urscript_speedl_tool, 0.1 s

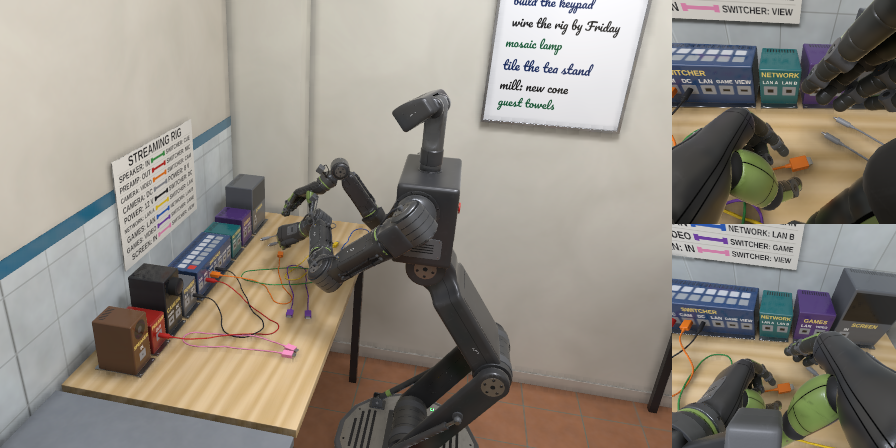R -101 845 1894, -22 88 -42, -87 2 49, 96, tips 15 -12 123, 21 106 124, 4 106 125, -13 107 122, -28 104 102. L -135 945 1896, -3 78 63, 100 1 5, 15, tips 15 -26 125, 15 -68 125, 6 -43 74, -10 -40 66, -21 -39 60. Base. Camera 1826, 2 42 91, 100 -4 0

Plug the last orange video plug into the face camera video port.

speedl(in_tool([-0.018, 0.009, -0.003, 0.00, 0.00, 0.00]), a=5) # right
rq_move(0) # right
set_thumb([0.000, 0.000, 0.000]) # right
set_index([0.000, 0.000, 0.000]) # right
set_middle([0.000, 0.000, 0.000]) # right
set_ring([0.000, 0.000, 0.000]) # right
set_little([0.000, 0.000, 0.000]) # right
speedl(in_tool([0.010, 0.002, 0.015, 0.00, 0.00, 0.00]), a=5) # left
rq_move(215) # left
set_thumb([0.000, 0.000, 0.000]) # left
set_index([0.000, 0.000, 0.000]) # left
set_middle([0.000, 0.000, 0.000]) # left
set_ring([0.000, 0.000, 0.000]) # left
set_little([0.000, 0.000, 0.000]) # left
set_base([0.001, -0.006, -0.01])
